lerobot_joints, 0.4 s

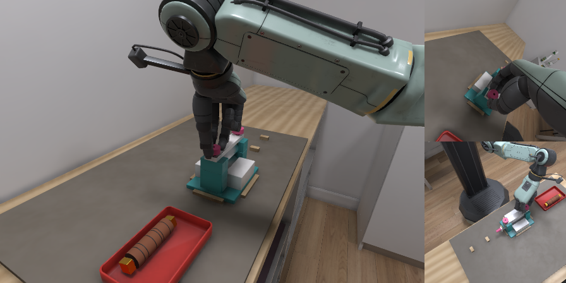R joints -13 39 68 -39 -108 84, 718 15 127, 0 0 -100, 11 -99 0, 25, tips 20 33 148, 31 77 149, 8 77 149, -13 52 67. Torso joints 691. Camera 522 415 334, 41 -82 -41, -89 -46 2
{"j1.pos": -12.6, "j2.pos": 38.8, "j3.pos": 68.4, "j4.pos": -38.7, "j5.pos": -107.6, "j6.pos": 84.3, "grip.pos": 22, "thumb_x.pos": 19.8, "thumb_y.pos": 33.2, "thumb_z.pos": 148.3, "index_x.pos": 31.1, "index_y.pos": 77.4, "index_z.pos": 149.2, "middle_x.pos": 8.0, "middle_y.pos": 77.2, "middle_z.pos": 149.1, "ring_x.pos": -13.5, "ring_y.pos": 51.9, "ring_z.pos": 67.2, "t1.pos": 691.2}

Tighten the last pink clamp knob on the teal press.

{"j1.pos": -9.8, "j2.pos": 27.9, "j3.pos": 87.4, "j4.pos": -30.5, "j5.pos": -92.7, "j6.pos": 49.5, "grip.pos": 27, "thumb_x.pos": 18.8, "thumb_y.pos": 30.2, "thumb_z.pos": 148.4, "index_x.pos": 31.1, "index_y.pos": 80.4, "index_z.pos": 149.2, "middle_x.pos": 8.0, "middle_y.pos": 81.2, "middle_z.pos": 149.1, "ring_x.pos": -13.5, "ring_y.pos": 49.9, "ring_z.pos": 70.2, "t1.pos": 691.2}
